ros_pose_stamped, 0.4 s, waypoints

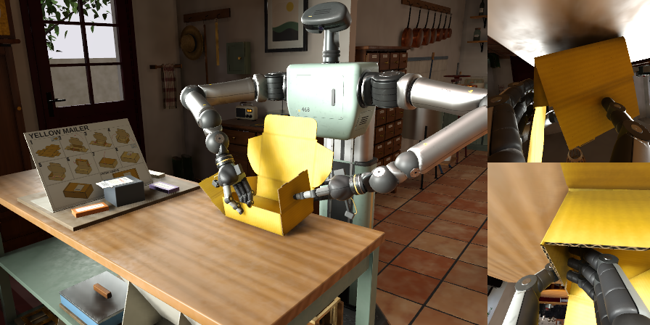R 529 -35 50, 9 52 -85, -100 3 -8, 0, tips 0 -11 144, 23 8 146, 0 4 146, -23 1 143. L 417 135 103, 20 -93 -31, 97 15 18, 106, tips 0 62 145, 23 -61 146, 0 -61 147, -23 -62 146. Base. Camera 1420 765 510, -72 -64 -25, -66 75 -3
right_pose: {position: {x: 0.5287, y: -0.0351, z: 0.0501}, orientation: {x: -0.677, y: 0.682, z: 0.161, w: 0.225}}
right_gripper: {position: 0.0000}
right_thumb: {thumb_x: 0.0000, thumb_y: -0.0112, thumb_z: 0.1442}
right_index: {index_x: 0.0230, index_y: 0.0079, index_z: 0.1463}
right_middle: {middle_x: 0.0000, middle_y: 0.0044, middle_z: 0.1460}
right_ring: {ring_x: -0.0230, ring_y: 0.0011, ring_z: 0.1429}
left_pose: {position: {x: 0.4174, y: 0.1352, z: 0.1029}, orientation: {x: 0.566, y: 0.580, z: -0.323, w: 0.488}}
left_gripper: {position: 0.1061}
left_thumb: {thumb_x: 0.0000, thumb_y: 0.0624, thumb_z: 0.1445}
left_index: {index_x: 0.0230, index_y: -0.0608, index_z: 0.1464}
left_middle: {middle_x: 0.0000, middle_y: -0.0614, middle_z: 0.1466}
left_ring: {ring_x: -0.0230, ring_y: -0.0623, ring_z: 0.1463}
base: {forward: 0.0000, left: 0.0000, turn_left: 0.000}

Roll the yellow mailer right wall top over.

right_pose: {position: {x: 0.5225, y: -0.0347, z: 0.0431}, orientation: {x: -0.684, y: 0.675, z: 0.151, w: 0.232}}
right_gripper: {position: 0.0002}
right_thumb: {thumb_x: 0.0000, thumb_y: 0.0086, thumb_z: 0.1338}
right_index: {index_x: 0.0230, index_y: 0.0010, index_z: 0.1435}
right_middle: {middle_x: 0.0000, middle_y: -0.0105, middle_z: 0.1386}
right_ring: {ring_x: -0.0230, ring_y: -0.0061, ring_z: 0.1384}
left_pose: {position: {x: 0.4274, y: 0.1084, z: 0.0897}, orientation: {x: 0.580, y: 0.566, z: -0.335, w: 0.481}}
left_gripper: {position: 0.1051}
left_thumb: {thumb_x: 0.0000, thumb_y: 0.0620, thumb_z: 0.1452}
left_index: {index_x: 0.0230, index_y: -0.0599, index_z: 0.1465}
left_middle: {middle_x: 0.0000, middle_y: -0.0600, middle_z: 0.1468}
left_ring: {ring_x: -0.0230, ring_y: -0.0601, ring_z: 0.1467}
